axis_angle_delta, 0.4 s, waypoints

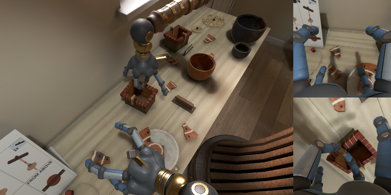R 707 -129 113, 0 -1 -100, 26 97 0, 21, tips 0 -21 177, 115 0 177, 0 20 177, -116 0 177. L 684 238 187, 85 -24 -47, 13 -77 62, 170, tips 0 95 179, 95 0 179, 0 -95 179, -95 0 179. Base. Camera 546 334 720, 17 -53 -83, -96 -29 -2

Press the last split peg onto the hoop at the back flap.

right position: 0.0 0.0 0.4; rotation: 0.87 -0.38 -0.31 0.1; gripper: 0.6; thumb: 0.0 2.8 -1.8; index: 0.0 0.0 0.0; middle: 0.0 -3.8 -2.9; ring: 0.0 0.0 0.0
left position: -0.1 0.0 0.1; rotation: -0.29 -0.96 0.07 0.1; gripper: 17.0; thumb: 0.0 0.0 0.0; index: 0.0 0.0 0.0; middle: 0.0 0.0 0.0; ring: 0.0 0.0 0.0
base: 0.0 0.0 0.0
